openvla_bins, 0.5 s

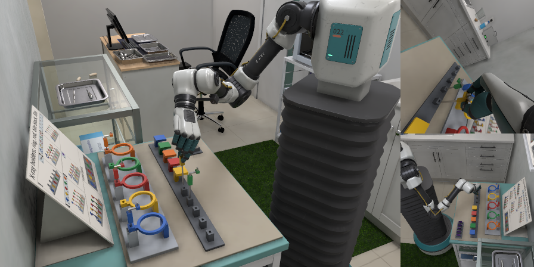R -52 67 984, -31 90 30, 37 41 -83, 2, tips 15 34 124, 16 57 126, 7 45 63, -10 42 56, -22 42 51. Base. Camera 686, -1 -88 -48

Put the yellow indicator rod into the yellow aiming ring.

98 123 107 127 128 127 0 128 128 128 128 128 128 128 128 128 128 128 128 128 128 128 128 128 128
